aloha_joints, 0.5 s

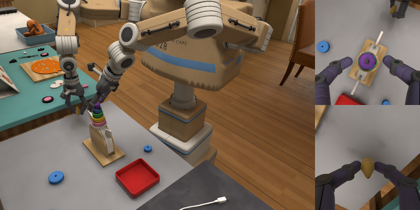R joints 103 33 -128 97 -58 6 -143, 404 -298 80, 0 0 -100, 42 -91 0, 18, tips 0 -17 146, 0 17 147. L joints 115 -5 -119 83 -32 15 -151, 438 -90 225, 16 -47 -87, -95 -32 0, 50, tips 0 34 146, 0 -33 147. Torso joints 481. Base. Camera 858 548 704, -64 -54 -55, -65 76 1
[2.013, -0.091, -2.086, 1.447, -0.552, 0.265, -2.642, 0.39, 0.000, 0.034, 0.146, 0.000, -0.033, 0.147, 1.801, 0.584, -2.230, 1.686, -1.013, 0.108, -2.500, 0.14, 0.000, -0.017, 0.146, 0.000, 0.017, 0.147, 0.481, 0.000, 0.000, 0.000]

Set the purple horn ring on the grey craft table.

[2.013, -0.091, -2.085, 1.447, -0.553, 0.264, -2.642, 0.28, 0.000, 0.025, 0.146, 0.000, -0.025, 0.147, 1.801, 0.584, -2.230, 1.686, -1.013, 0.108, -2.500, 0.03, 0.000, -0.012, 0.144, 0.000, 0.009, 0.144, 0.481, 0.000, 0.000, 0.000]
